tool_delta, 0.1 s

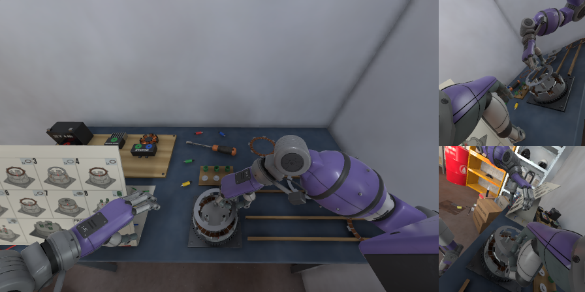R 37 449 180, -4 99 -12, -100 -4 2, 4, tips 16 33 105, 18 59 108, 6 44 67, -10 41 60. L -188 423 135, 23 92 32, -54 39 -74, 70, tips 15 -4 125, 21 -89 125, 4 -89 125, -12 -90 122. Base. Camera 539, 0 74 68, 100 0 0

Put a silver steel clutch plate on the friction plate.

R498498520499500498498t499500499i501496498m500500500r500500500 L500500500500500500501t500499500i500500500m500499500r500500500 B500500500
